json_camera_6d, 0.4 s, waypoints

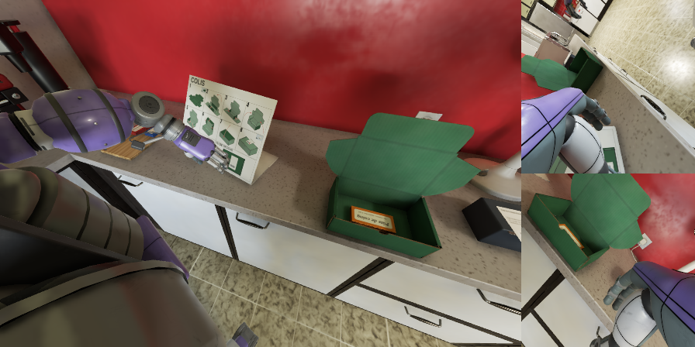R 468 261 225, 18 63 76, 10 -78 62, 50, tips 15 14 125, 21 79 126, 4 79 125, -13 80 121. L -161 -27 562, 14 43 89, -91 -29 28, 73, tips 15 -3 125, 21 -91 125, 5 -91 126, -12 -92 121. Base. Head 42 46. Camera 1386, 0 -69 -72
{"right": {"position": [0.468, 0.261, 0.225], "rotation": [-0.978, 0.036, 0.204, 0.101, -0.776, 0.622], "gripper": 0.050, "thumb": [0.015, 0.014, 0.125], "index": [0.021, 0.079, 0.126], "middle": [0.004, 0.079, 0.125], "ring": [-0.013, 0.080, 0.121]}, "left": {"position": [-0.161, -0.027, 0.562], "rotation": [-0.384, 0.854, -0.351, -0.913, -0.293, 0.285], "gripper": 0.073, "thumb": [0.015, -0.003, 0.125], "index": [0.021, -0.091, 0.125], "middle": [0.005, -0.091, 0.126], "ring": [-0.012, -0.092, 0.121]}, "base": [0.000, 0.000, 0.000], "head": [0.733, 0.804]}

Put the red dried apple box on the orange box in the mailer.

{"right": {"position": [0.468, 0.261, 0.225], "rotation": [-0.978, 0.036, 0.204, 0.101, -0.776, 0.622], "gripper": 0.050, "thumb": [0.015, 0.014, 0.125], "index": [0.021, 0.079, 0.126], "middle": [0.004, 0.079, 0.125], "ring": [-0.013, 0.080, 0.121]}, "left": {"position": [-0.161, -0.027, 0.562], "rotation": [-0.383, 0.854, -0.351, -0.913, -0.293, 0.283], "gripper": 0.073, "thumb": [0.015, -0.003, 0.125], "index": [0.021, -0.091, 0.125], "middle": [0.005, -0.091, 0.126], "ring": [-0.012, -0.092, 0.121]}, "base": [-0.002, 0.006, 0.000], "head": [0.732, 0.804]}
